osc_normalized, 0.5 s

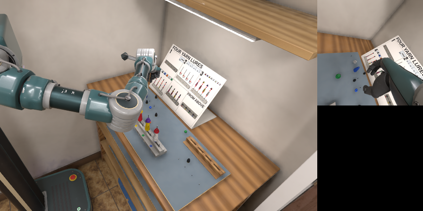R 607 44 169, 0 -2 -100, 66 75 -1, 38, tips 14 20 125, 24 73 126, 7 73 125, -10 40 66, -21 39 59. Camera 239 -706 750, 39 65 -66, 89 -44 10

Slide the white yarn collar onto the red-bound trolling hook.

[0.161, 0.562, -0.176, 0.001, 0.009, 0.520, 0.21, 0.000, 0.000, 0.000, 0.000, 0.000, 0.000, 0.000, 0.000, 0.000, 0.000, 0.000, 0.000, 0.000, 0.000, 0.000]
